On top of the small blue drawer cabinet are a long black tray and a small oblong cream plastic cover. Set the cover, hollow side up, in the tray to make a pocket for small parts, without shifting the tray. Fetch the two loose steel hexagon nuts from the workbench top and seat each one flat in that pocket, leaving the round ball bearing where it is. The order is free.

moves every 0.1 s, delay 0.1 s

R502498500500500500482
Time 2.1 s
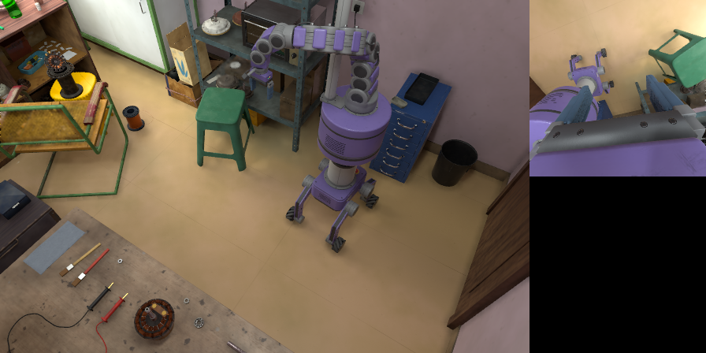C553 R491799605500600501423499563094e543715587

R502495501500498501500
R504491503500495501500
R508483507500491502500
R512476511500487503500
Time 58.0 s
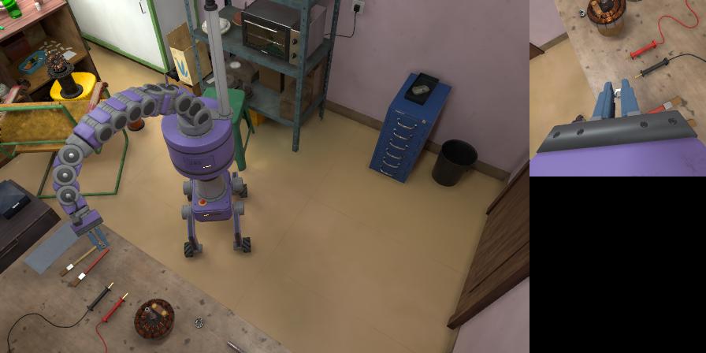C553 R352803403542575448422500437016e349736486

B501502502
B504506508
B507510514
B509515519
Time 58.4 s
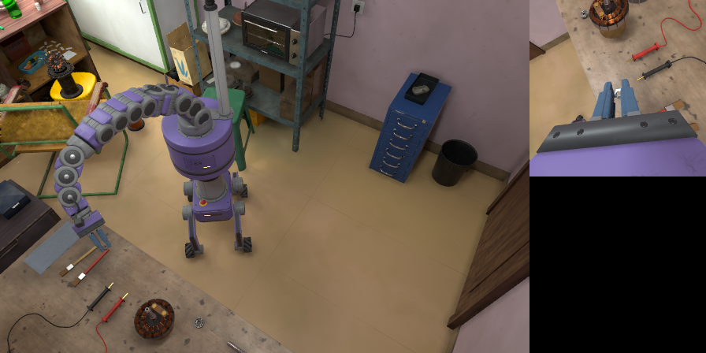C553 R355803402543574449423500436016e351736485

B511519525
B514523531
B517527536
B519531541
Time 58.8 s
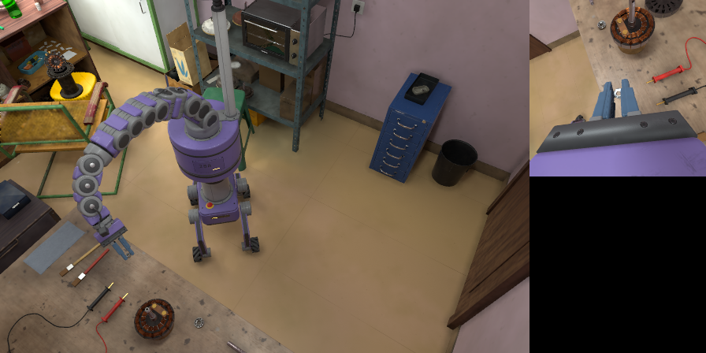C553 R380803393547574452429500430016e368735477

B521534547
B523538552
B525542556
B527545560
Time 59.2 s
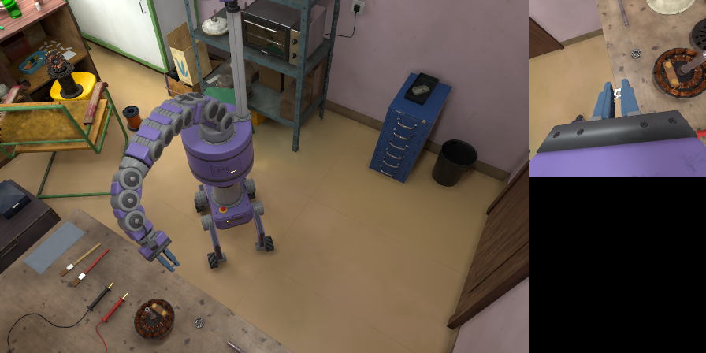C553 R425803383553575460440500420016e399735464

B529548564
B530551568
B531554571
B532556574
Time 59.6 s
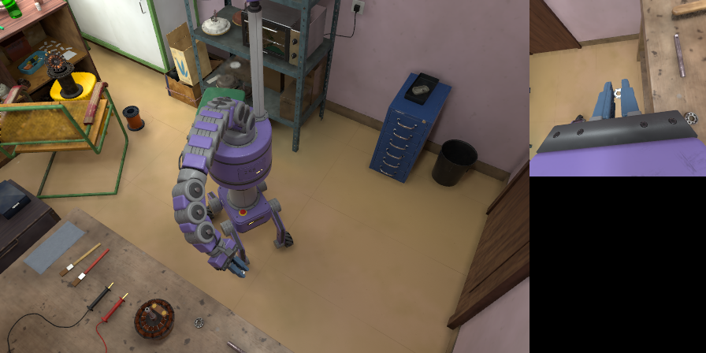C553 R487803379560575471457500410016e444735454

B533558577
B534560580
B535562581
B536563583
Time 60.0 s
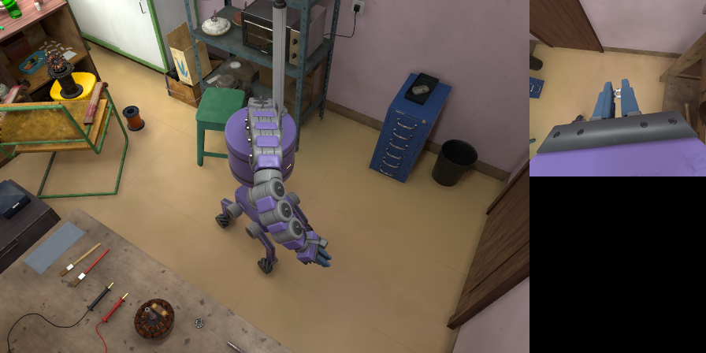C553 R560803391565575486480500402016e500735454

B536564584
B536565585
B536565586
B536565586
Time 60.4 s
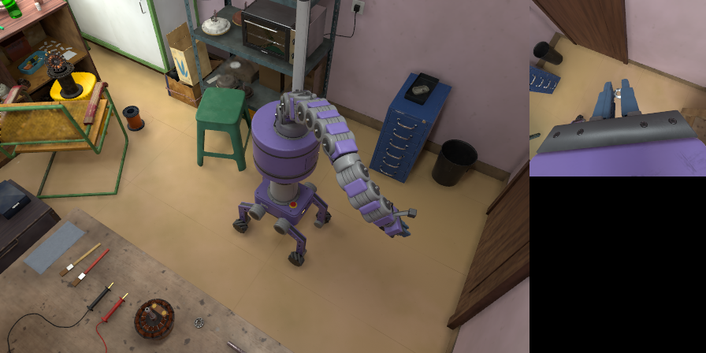C553 R634803424567575503505500400016e559735468

B536565585
B536564584
B536563583
B535562582
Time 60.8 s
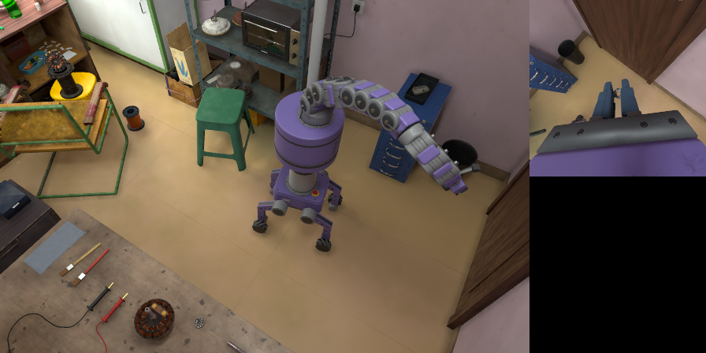C553 R697803474563575520531500405016e613735498

B534561580
B534559577
B533556575
B531554572
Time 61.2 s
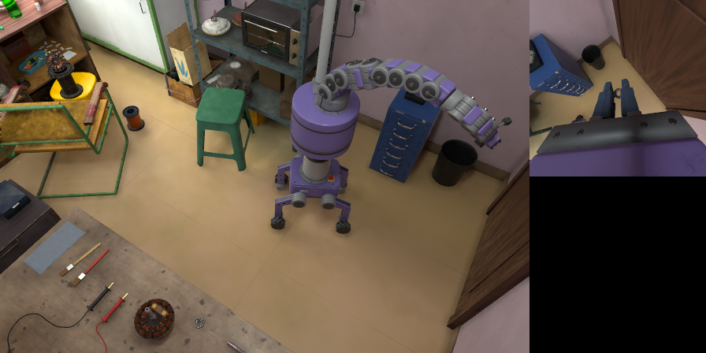C553 R743803534557575535552500415016e656735538

B529552568
B528549565
B527546561
B525542557
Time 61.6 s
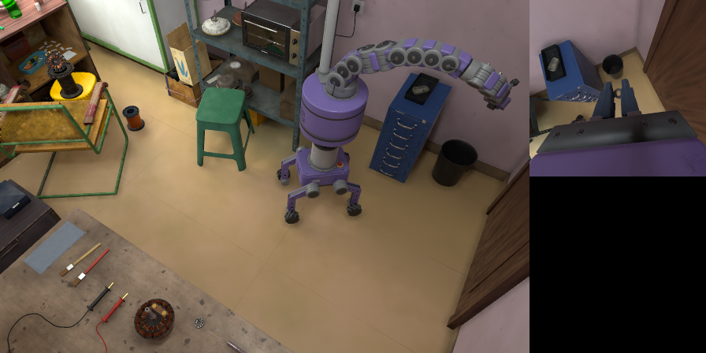C553 R769803593548575546569500427016e684735579

B523539552
B522535547
B519531542
B517528538
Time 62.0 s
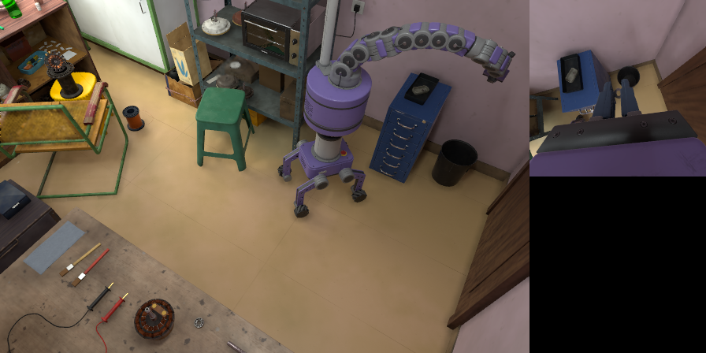C553 R781803639541575553579500439016e700736614

B515524532
B512519526
B509515521
B507511516
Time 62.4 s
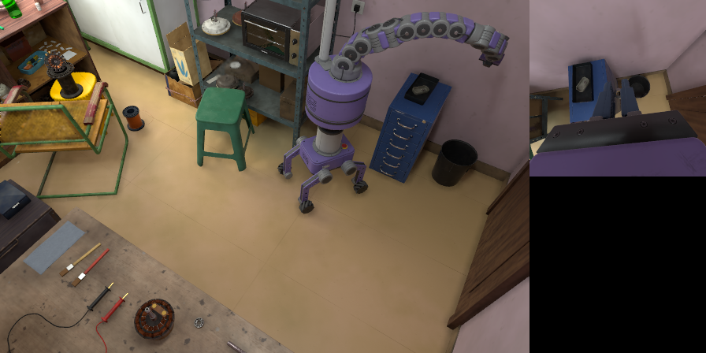C553 R784803668536575556584500446016e706736638

B505507509
hold
hold
hold
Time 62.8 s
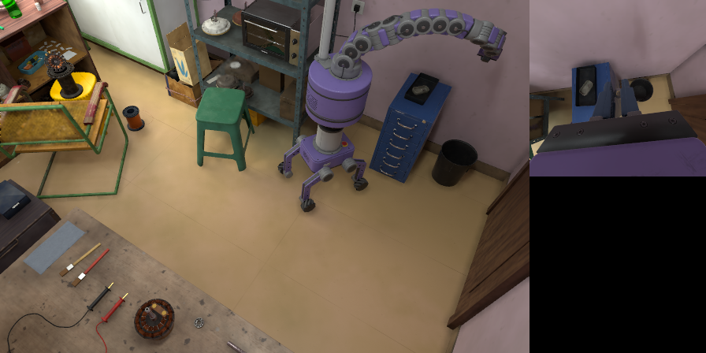C553 R785803676535575557586500448016e708736645

R496506504500498500500
R492514510500496500500
R487522517500494500500
R483529521500491500500
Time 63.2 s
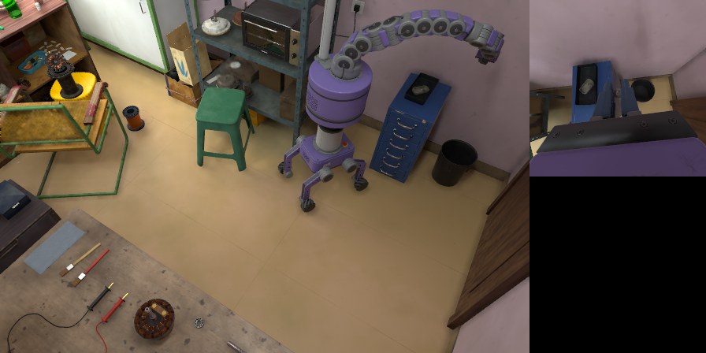C553 R783808677532574558588500452016e708737646

R480534524500490500500
R479537525500489500500
R478538525500489500500
R479539525500489500500
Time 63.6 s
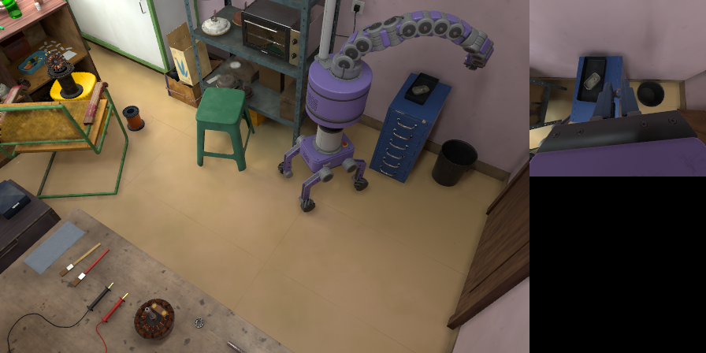C553 R775824688523575563594500466016e711744650

R479539525500489500500
R479540525500489500500
R479539525500489500500
R479538524500489499500
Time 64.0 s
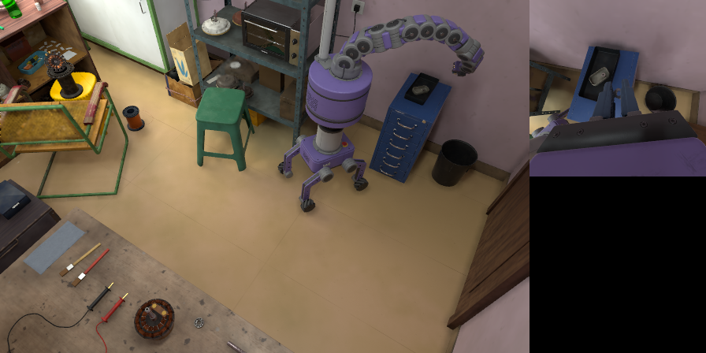C553 R766842698512575566598500482016e714755655

R478539524500489499500
R478540525500489500500
R479539525500489500500
R479538524500489500500
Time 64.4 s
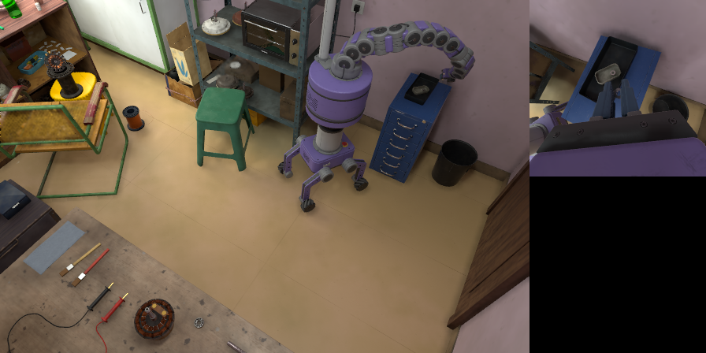C553 R758860709500575567600500499016e717769661

R479539524500489500500
R480537523500490499500e506534513
R480535522501491499500
R483530519500491500500
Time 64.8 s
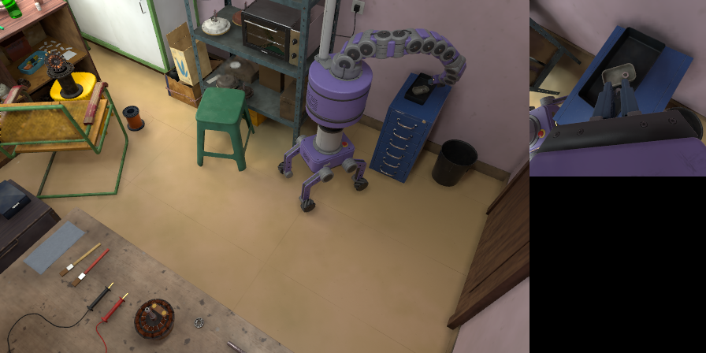C553 R749878719489574566599500516016e719784666

R487523514500493500500
R492514509500496499500
R495506504
hold
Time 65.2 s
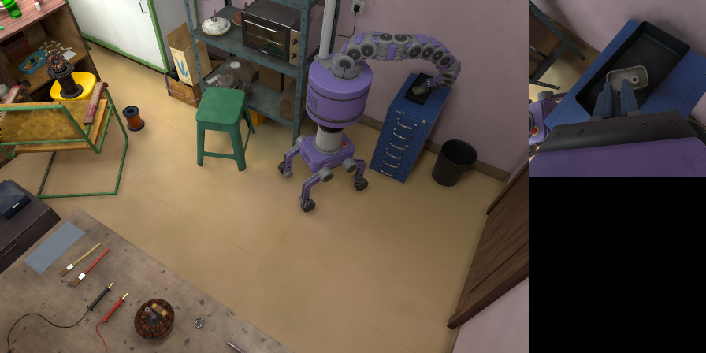C553 R744887724483574565597500525016e720795670

hold
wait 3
R499498502
hold
hold
